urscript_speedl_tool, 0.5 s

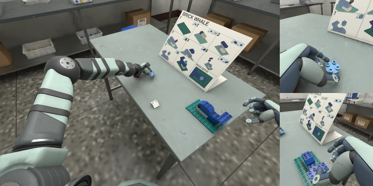R 357 383 242, -64 70 32, 44 0 90, 28, tips 13 11 91, 13 67 91, 5 37 62, -8 34 56. L 69 513 594, 71 70 5, 8 -1 -100, 22, tips 13 -15 104, 13 -63 105, 5 -37 62, -8 -34 55. Base. Camera 1332, 0 76 65, 100 0 0

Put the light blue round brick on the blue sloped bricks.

speedl(in_tool([0.000, 0.000, 0.000, 0.00, 0.00, 0.00]), a=5) # right
rq_move(165) # right
set_thumb([0.000, 0.000, 0.000]) # right
set_index([0.000, 0.000, 0.000]) # right
set_middle([0.000, 0.000, 0.000]) # right
set_ring([0.000, 0.000, 0.000]) # right
speedl(in_tool([0.001, 0.001, 0.001, 0.00, 0.00, 0.00]), a=5) # left
rq_move(247) # left
set_thumb([0.000, -0.014, -0.002]) # left
set_index([0.000, 0.014, -0.001]) # left
set_middle([0.000, 0.000, -0.002]) # left
set_ring([0.000, 0.000, -0.002]) # left
set_base([0.000, 0.000, 0.000])
